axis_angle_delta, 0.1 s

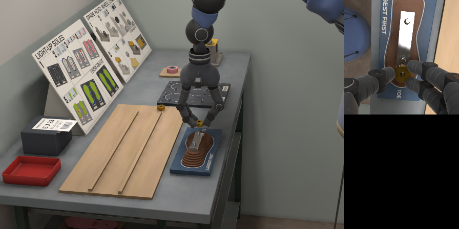R 571 -196 96, 0 0 -100, 95 -32 0, 17, tips 0 -22 177, 15 18 178, -15 17 178. Camera 870 1295 789, -13 -90 -41, -99 16 -3

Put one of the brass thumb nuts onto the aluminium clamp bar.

position: 0.2 0.5 -0.1; rotation: 0.37 -0.07 -0.93 0.1; gripper: 0.2; thumb: 0.0 0.5 -0.1; index: 0.0 -0.4 -0.2; middle: 0.0 -0.3 0.0
